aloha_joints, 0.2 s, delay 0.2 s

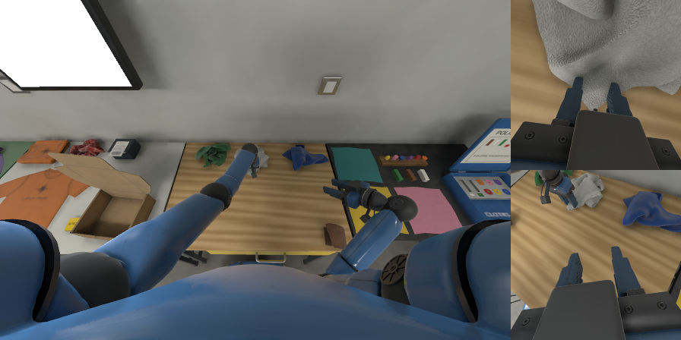R joints 44 -6 130 57 -105 -58, 424 -299 1047, 63 52 -58, 64 -77 0, 43. L joints -19 41 36 -5 -67 24, 657 30 818, 19 1 -98, 6 -100 0, 36. Torso joints 728. Base. Head 0 56. Camera 100 0 1642, 56 0 -83, 0 -100 0
[-0.339, 0.718, 0.629, -0.082, -1.173, 0.423, 0.38, 0.772, -0.097, 2.268, 0.994, -1.826, -1.013, 0.46, 0.728, 0.000, 0.000, 0.000, 0.001, 0.977]

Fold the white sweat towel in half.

[-0.339, 0.721, 0.618, -0.082, -1.163, 0.423, 0.27, 0.771, -0.096, 2.267, 0.993, -1.826, -1.012, 0.46, 0.728, 0.000, 0.000, 0.000, 0.001, 0.977]
